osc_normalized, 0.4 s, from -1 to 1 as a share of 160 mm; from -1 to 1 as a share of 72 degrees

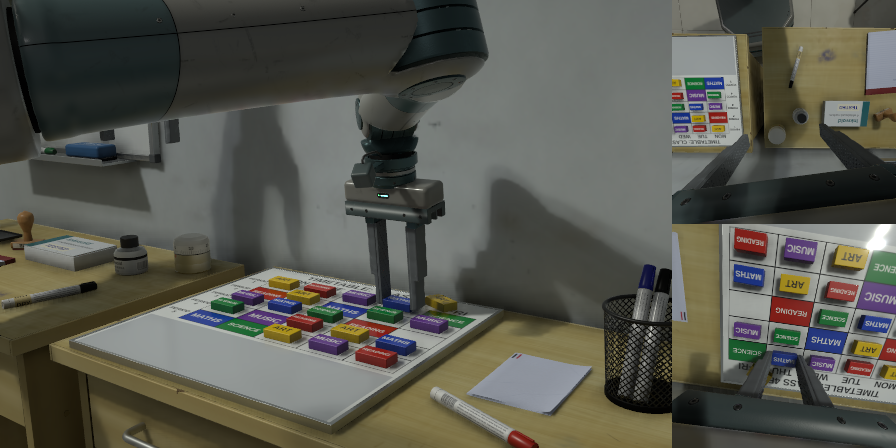R 717 -355 780, 10 -2 -99, 14 99 0, 43. L 724 107 993, 0 0 -100, 0 100 0, 128. Base. Camera -201 -762 1107, 86 47 -22, 48 -88 -3

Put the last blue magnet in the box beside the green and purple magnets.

[0.003, 0.004, -0.008, 0.000, 0.000, 0.000, 0.09, 0.000, 0.000, 0.000, 0.000, 0.000, 0.000, -1.00, 0.000, 0.000, 0.000]
